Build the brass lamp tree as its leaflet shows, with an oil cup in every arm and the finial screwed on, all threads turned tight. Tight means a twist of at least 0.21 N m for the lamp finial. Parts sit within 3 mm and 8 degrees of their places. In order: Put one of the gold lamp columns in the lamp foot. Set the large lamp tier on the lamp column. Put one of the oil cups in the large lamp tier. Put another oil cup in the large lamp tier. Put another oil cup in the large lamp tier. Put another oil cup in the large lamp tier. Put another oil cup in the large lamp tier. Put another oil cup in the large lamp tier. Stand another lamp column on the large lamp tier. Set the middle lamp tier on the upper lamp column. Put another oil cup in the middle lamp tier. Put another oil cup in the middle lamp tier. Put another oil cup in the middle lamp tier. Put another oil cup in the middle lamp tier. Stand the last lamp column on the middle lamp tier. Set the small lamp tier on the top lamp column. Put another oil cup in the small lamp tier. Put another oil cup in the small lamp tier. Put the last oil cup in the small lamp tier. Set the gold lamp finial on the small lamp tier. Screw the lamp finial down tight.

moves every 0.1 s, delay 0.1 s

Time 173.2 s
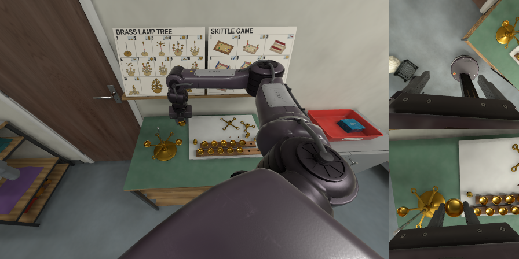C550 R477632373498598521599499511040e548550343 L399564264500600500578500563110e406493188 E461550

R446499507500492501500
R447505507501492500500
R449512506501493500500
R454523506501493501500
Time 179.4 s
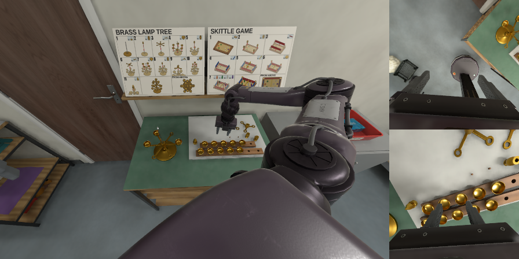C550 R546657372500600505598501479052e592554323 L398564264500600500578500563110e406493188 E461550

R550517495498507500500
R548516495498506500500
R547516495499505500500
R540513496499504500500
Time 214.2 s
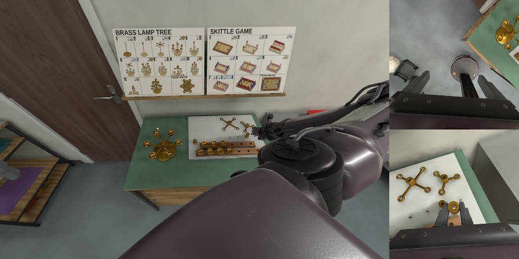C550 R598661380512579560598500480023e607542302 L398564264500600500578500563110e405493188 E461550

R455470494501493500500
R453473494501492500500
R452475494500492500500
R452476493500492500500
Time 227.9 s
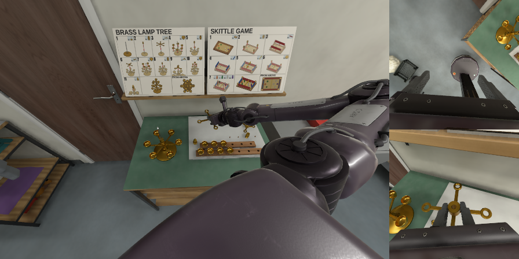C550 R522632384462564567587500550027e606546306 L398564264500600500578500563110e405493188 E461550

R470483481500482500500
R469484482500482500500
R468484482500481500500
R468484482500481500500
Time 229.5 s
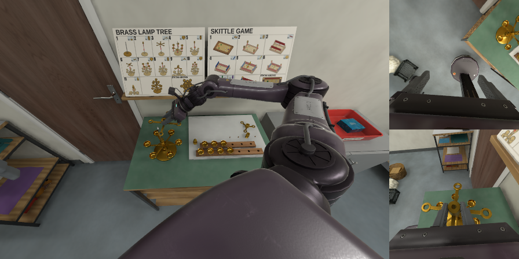C550 R459616360424565492490500599027e579557332 L398564264500600500578500563110e406493188 E461550

R485509499501493501500
R495503498
R501498498500500500500
hold
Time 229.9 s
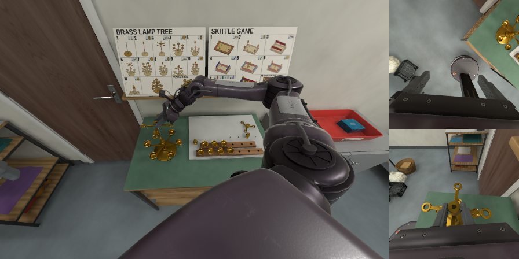C550 R451620359425564483478499598027e571560336 L399564264500600500578500563110e406493187 E461550

R500498499
R499503499
R498509499
R499516499500499500500
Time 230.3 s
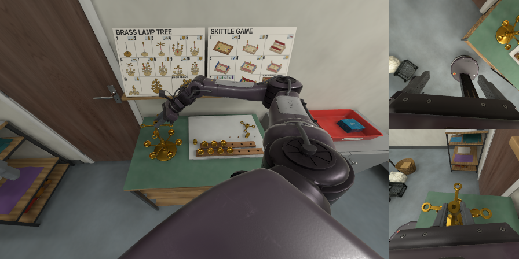C550 R451621359425565483478500598027e569561337 L399564264500600500578500563110e406493188 E461550

R500521499
R501532498
R500538499
R500545499
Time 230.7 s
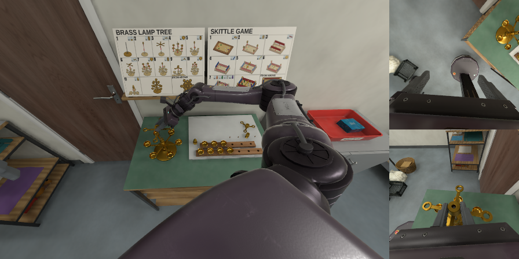C550 R450629360425563482477500597027e568564337 L399564264500600500578500563110e405493188 E461550

R499538499e487512502
R499527499e490508501
R499517499e491508501
R499509499e493504501
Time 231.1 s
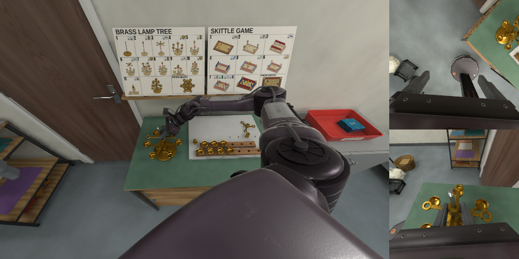C550 R451647359425564482477500597027e563570337 L398564264500600500578500563110e406493188 E461550

R499503499
hold
hold
R499500499500500499526
hold
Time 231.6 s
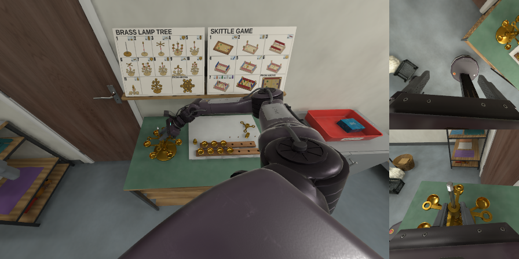C550 R450649360425564482477500597027e563570337 L398564264500600500578500563110e406493188 E461550

hold
hold
hold
R501499498
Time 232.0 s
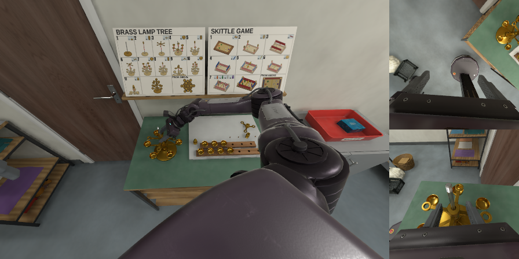C550 R450649359426565482477500597053e563570337 L399564264500600500578500563110e406493188 E461550

R506495499
R515487502
R525485503499504499500
R535492502498510497500
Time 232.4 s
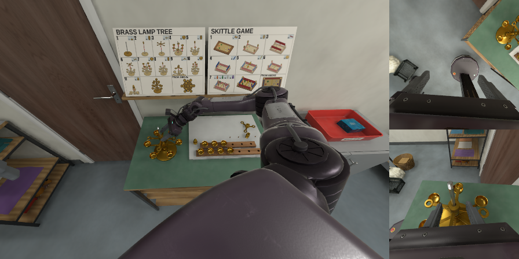C550 R455645360426565483478500598053e566568337 L399564264500600500578500563110e406493188 E461550

R540500500496514496500
R538505499495516495500
R536508498495517494500
R534510498496517494500
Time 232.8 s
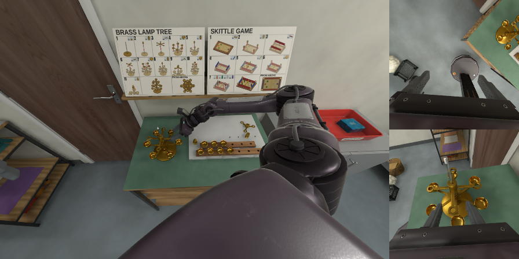C550 R473647361429570497504508600053e582563330 L399564264500600500578500563110e406493188 E461550

R532510498496517495500
R531510498495517495500
R531510498495517494500
R530509497495517494500
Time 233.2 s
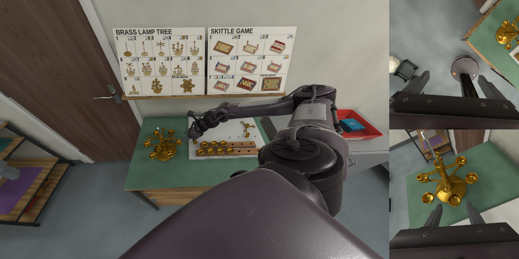C550 R486651361435575509528513595053e589560325 L398564264500600500578500563110e406493188 E461550

R530509497496517494500
R530509498496517494500
R529509498495516495500
R529509497495516495500
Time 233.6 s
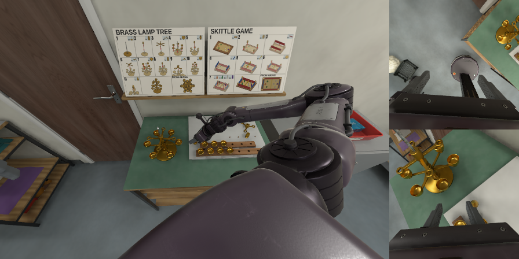C550 R499655360446582519553516583053e594557321 L398564264500600500578500563110e406493188 E461550

R529509497495517494500
R530508497496517494500
R530508496496517494500
R530508496495517494500
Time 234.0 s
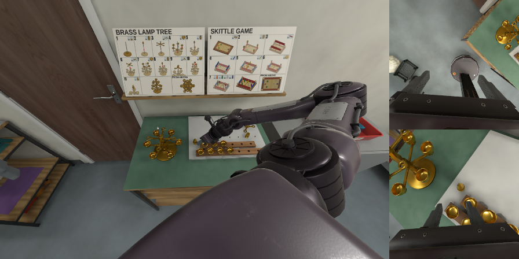C550 R514660359461588526576516563053e598553318 L398564264500600500578500563110e406493188 E461550

R531508496495517494500
R532508496495517494500
R532508496495517494500
R533508496496517494500
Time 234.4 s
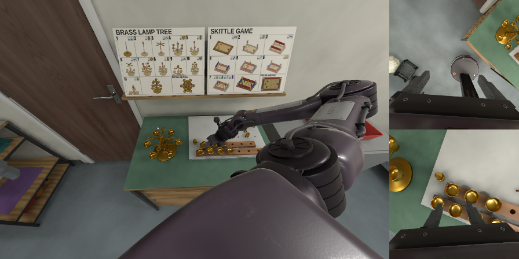C550 R526663358474593527590513543053e599552316 L398564264500600500578500563110e406493188 E461550

R534508495496517494500
R535507495495517494500
R536507495495516494500
R537506495496516495500
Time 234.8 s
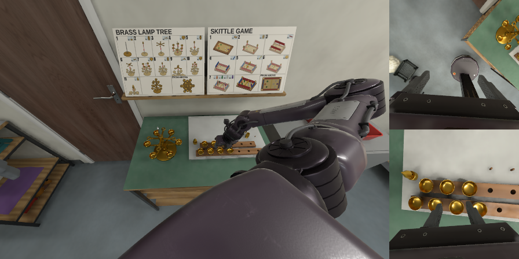C550 R543667356491596525599505514053e600549314 L398564264500600500578500563110e405493189 E461550

R534505495496514495500
R527503496497511496500
R517501497499507498500
R507500498
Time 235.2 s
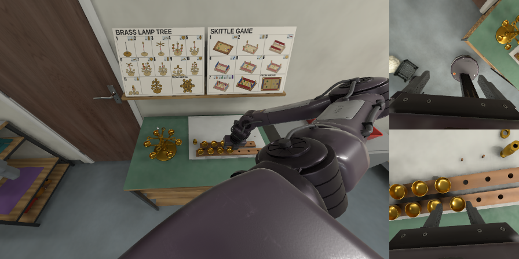C550 R555669355500598521600500497053e601548313 L398564264500600500578500563110e405493188 E461550

hold
hold
R500508499
R500517499
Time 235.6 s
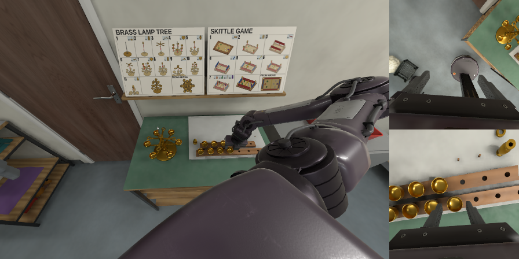C550 R556670355500598522600500496053e602548313 L398564264500600500578500563110e405493189 E461550

R500519498
R500515499
R500508498500500500500
R500502498
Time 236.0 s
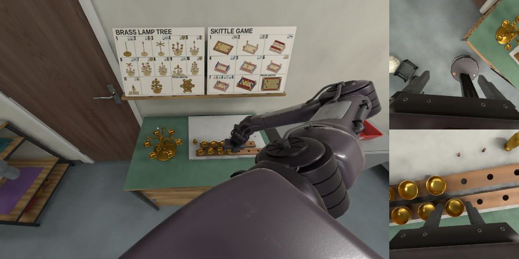C550 R556678355501598521600500496053e599552316 L398564264500600500578500563110e405493188 E461550

hold
hold
R500499499500500500460
R500499499500500500460
R499499499500500500460
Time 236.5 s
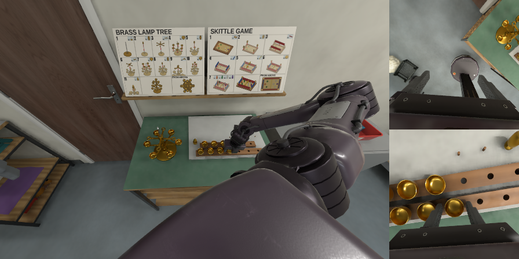C550 R556678355501598521600500496053e599552316 L398564264500600500578500563110e405493189 E461550

R499499499500500500460
R500499499500500500490
R500499499500500500490
R500497499500500500490
R500486498
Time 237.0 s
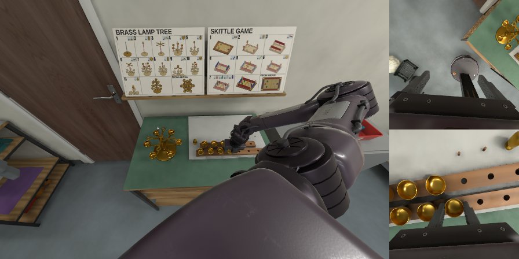C550 R556678355501598521600500496040e599552316 L398564264500600500578500563110e405493188 E461550

R497474498500499500500
R484467495500497500500
R469467491500494500500
R457470490501492499500
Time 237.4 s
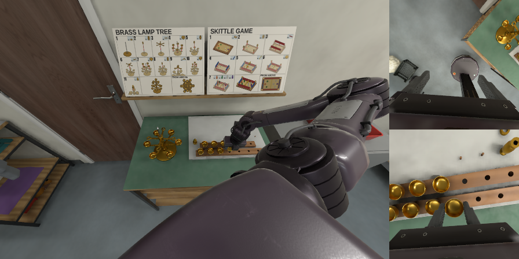C550 R551667354499598521600501500040e601548313 L398564264500600500578500563110e405493188 E461550

R452475489500491499500
R449479488500490500500
R449481488500489500500
R449482488500489500500e474518525
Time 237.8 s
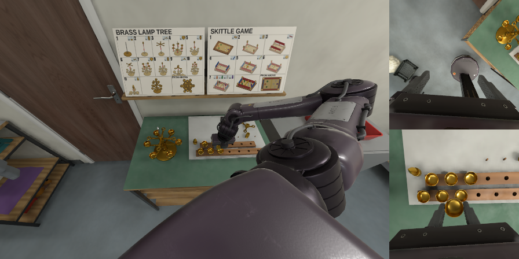C550 R530656349497598521599500514040e595555320 L398564264500600500578500563110e406493189 E461550

R448482488500489500500
R448482488500488500500
R448483487500488500500
R447484488500488500500
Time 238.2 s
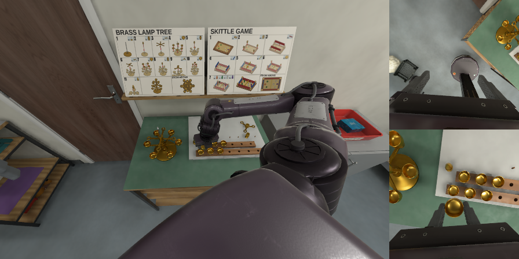C550 R509650345494598520595500530040e584560329 L398564264500600500578500563110e406493188 E461550

R447484488500488500500e450507523
R447484488500488500500e448494522
R447485489500488500500e446485519
R447485490500487500500e445480514
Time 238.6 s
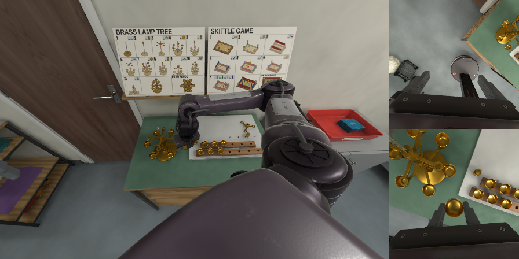C550 R486643340490598518588500547040e564563339 L399564264500600500578500563110e406493188 E461550

R447485491500487500500e447474510
R447486492500488501500e447471504
R447488494501489501500e447475499
R447489500501489500500e450487495
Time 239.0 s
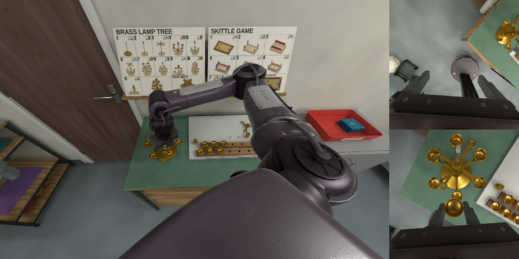C550 R462637336487598516578500563040e540551343 L399564264500600500578500563110e406493188 E461550

R449491507500489500500e455496492
R457496521500489501500e466498492
R467501536500490501500e476500493
R479506544500491501500
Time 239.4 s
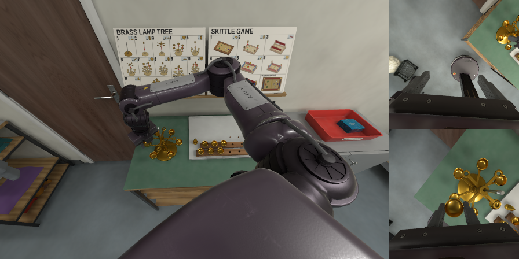C550 R438633343484598514564499577040e519547340 L399564264500600500578500563110e407493188 E461550

R491515543500491501500
R498520530501493501500
R502520515501496501500
R503512504
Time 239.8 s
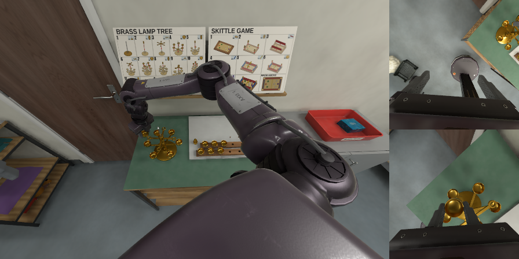C550 R433640358482598512555500584040e516551338 L399564264500600500578500563110e407493188 E461550

R502503500500500500500
R502500499
hold
hold
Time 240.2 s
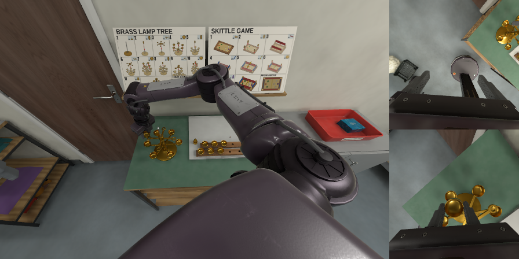C550 R433642359482598512554500584040e516552338 L399564264500600500578500563110e406493188 E461550

hold
R503499499
R503499499
hold
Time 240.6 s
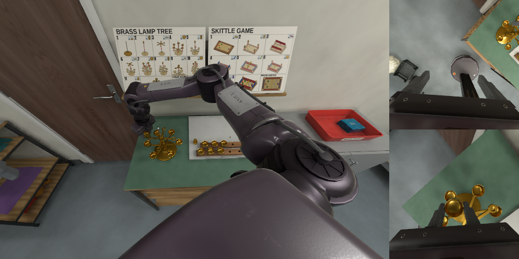C550 R434643359482598512554500584040e516552338 L399564264500600500578500563110e407493188 E461550

hold
R503500502
R503500505
R503499504
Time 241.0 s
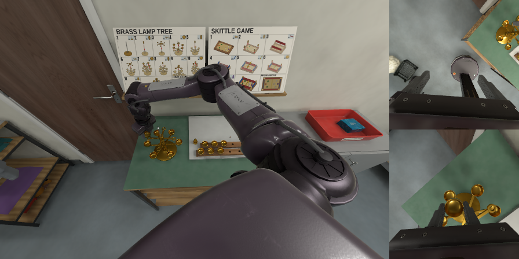C550 R434643360482598512554500584040e516552338 L399564264500600500578500563110e407493188 E461550

hold
hold
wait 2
R501505499
R501512499
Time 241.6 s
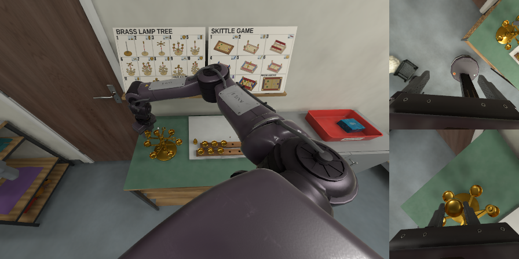C550 R434643361482598512554500584040e516552338 L399564264500600500578500563110e406493188 E461550

R501514499
R501511499
R502506499
hold
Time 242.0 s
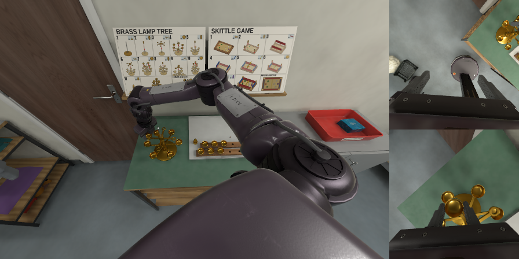C550 R434648361482598512554500584040e515555338 L399564264500600500578500563110e407493188 E461550

hold
R501499499500500500512
hold
hold
hold
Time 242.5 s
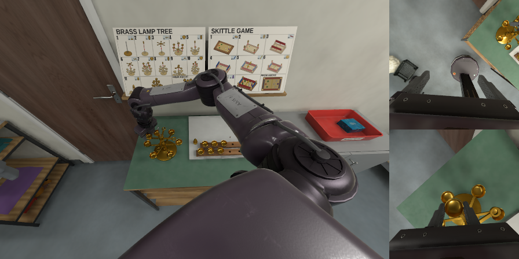C550 R434649361482598512554500584040e515555338 L399564264500600500578500563110e406493188 E461550

hold
hold
R501497499
R501487499
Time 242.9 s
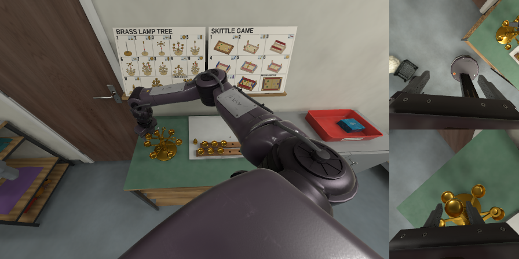C550 R434649361482598512554500584052e515555338 L399564264500600500578500563110e406493188 E461550

R501475497
R500469484501503500500
R500470469501506501500
R505479457502508501500
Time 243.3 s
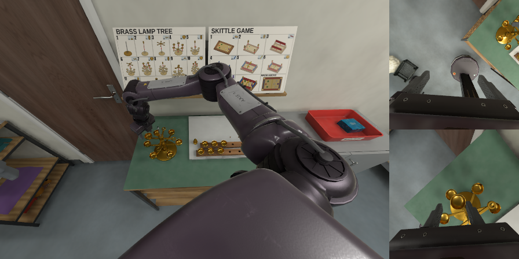C550 R434638356482598513557499582052e517551338 L399564264500600500578500563110e406493188 E461550

R513489452502509501500e505496502
R527496458501509501500
R539499469501509501500
R548504484501510501500
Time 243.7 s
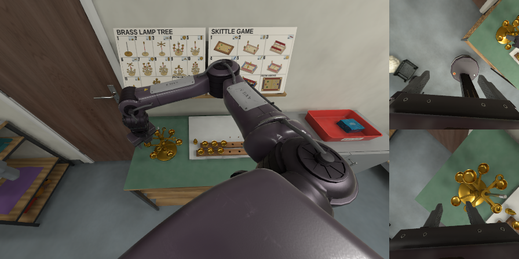C550 R442634338482597518567498574052e523549341 L399564264500600500578500563110e407493188 E461550

R553507498502510501500
R554511509502510501500e544502504
R553514514501511501500
R550515516502511501500
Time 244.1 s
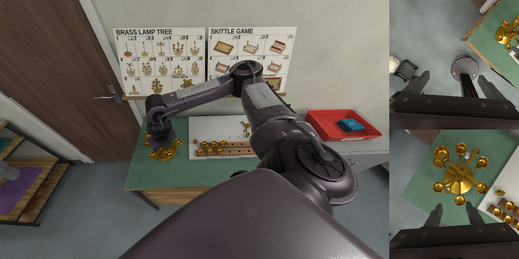C550 R464638338484596524578498562052e540551343 L399564264500600500578500563110e406493188 E461550

R550516517502511501500
R549516518502511501500
R549518519502511501500
R548518519502511501500
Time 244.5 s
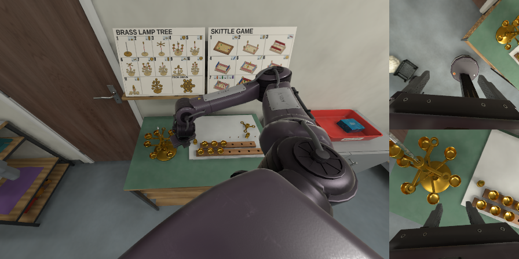C550 R486645346487595529588498548052e561554340 L399564264500600500578500563110e406493188 E461550

R548517519502511501500
R548517519503510501500
R548518518503510501500
R548518518502510501500
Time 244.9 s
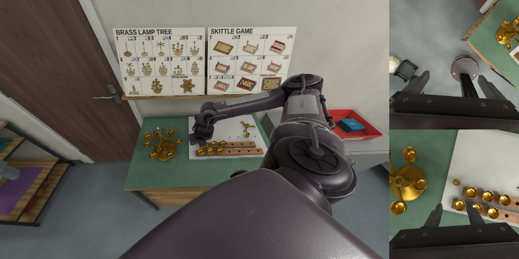C550 R507653355490593534594498533052e580556332 L398564264500600500578500563110e406493188 E461550

R548518518502510501500
R548518518502510502500
R548517517502509502500
R547517515502508501500
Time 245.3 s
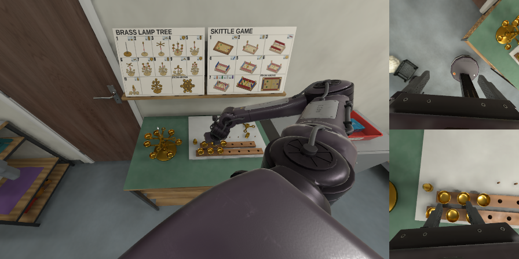C550 R529662363494592538598499517052e593555322 L398564264500600500578500563110e405493188 E461550

R544516513502507501500
R535512509502506501500
R525508504501504500500
R512504501
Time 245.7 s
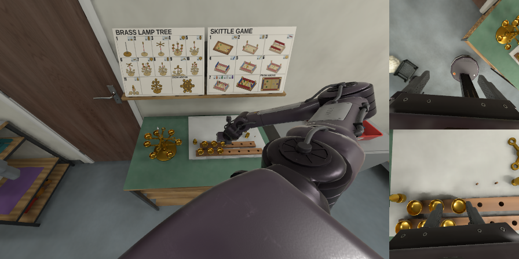C550 R546669369497591541600500508052e599553316 L398564264500600500578500563110e405493188 E461550

R503501499
hold
hold
hold
hold
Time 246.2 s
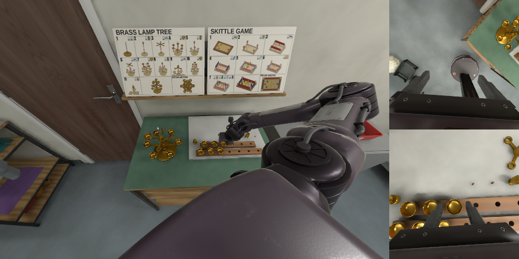C550 R548670369497591541600500507052e599553316 L398564264500600500578500563110e405493188 E461550

R499498499
R498498498
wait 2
R500499499
hold
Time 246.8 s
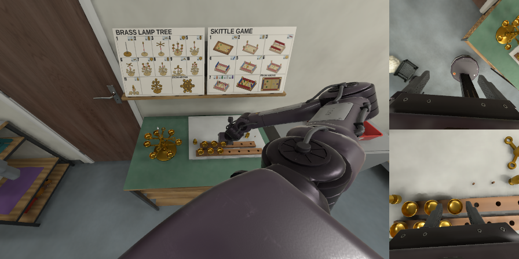C550 R547669369497591541600500507052e599553316 L398564264500600500578500563110e405493188 E461550

R500504499
R500512499
R500518498
R501518498
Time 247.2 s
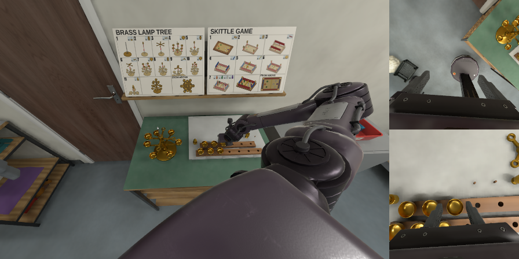C550 R547674369497591541600500507052e597554318 L398564264500600500578500563110e405493189 E461550

R501513498
hold
R500499499
hold
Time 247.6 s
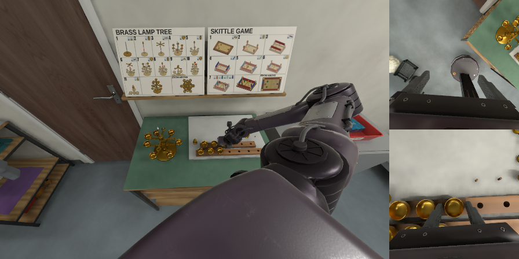C550 R548678369497591541600500507052e596556320 L398564264500600500578500563110e405493188 E461550

hold
R500499499500500500460
R500499499500500500460
R500499499500500500460
R500499499501500500460
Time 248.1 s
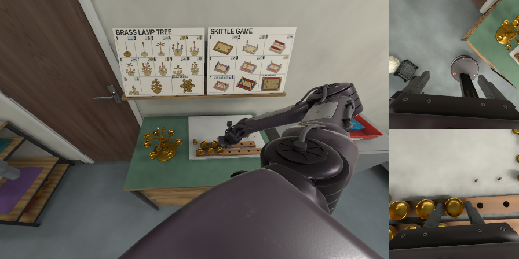C550 R548678369497591540600500507048e596556320 L398564264500600500578500563110e405493188 E461550

R500499499501500500490
R500499498500500500490
R500493499500500500490
R500481499
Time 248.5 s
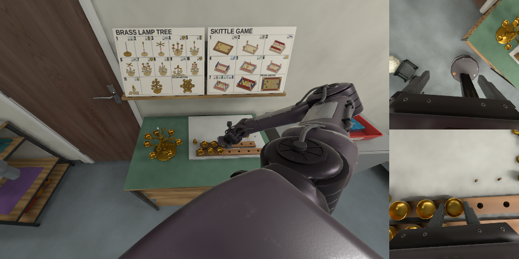C550 R548678369497591541600500507040e596556320 L398564264500600500578500563110e405493188 E461550

R492471498500499500500
R478466496500496500500
R465465495500493500500
R458469494500491500500
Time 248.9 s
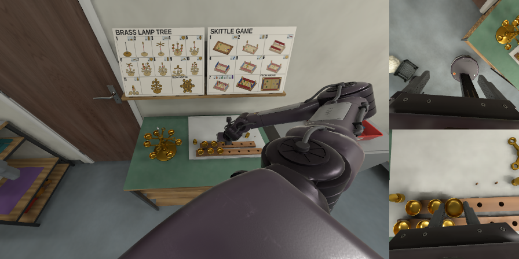C550 R541665368495591541599500511040e599552316 L398564264500600500578500563110e405493188 E461550

R453473494500489500500
R451475494500488500500
R451477493500488500500
R451478493500489500500
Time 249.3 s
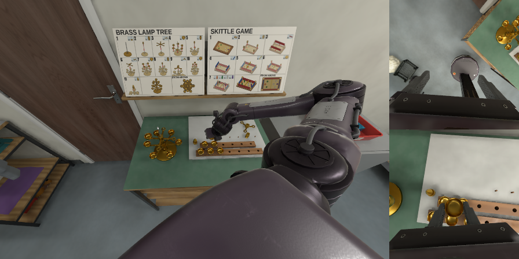C550 R523655366489591540597500526040e595554320 L398564264500600500578500563110e406493189 E461550

R451479493500488500500e472503523
R450480493500488500500e467500524
R448482493500488500500e463500524
R448485493500489499500e460504523
